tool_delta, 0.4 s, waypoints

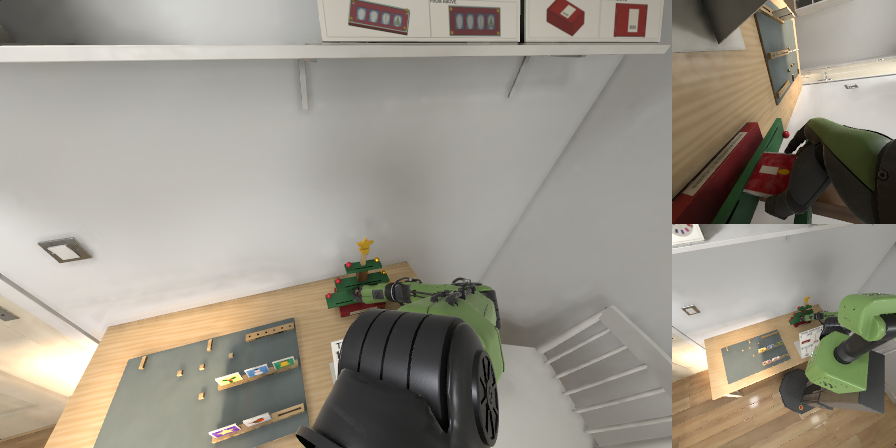R 115 783 533, -19 69 70, -97 -2 -25, 43, tips 15 9 124, 15 89 125, 6 45 63, -10 43 56. Base. Head -60 39. Camera 902, 0 63 78, 100 0 0

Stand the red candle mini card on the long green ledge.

R502499501501499499485t501512499i501488500m500499501r500499501 B500500500 E500500
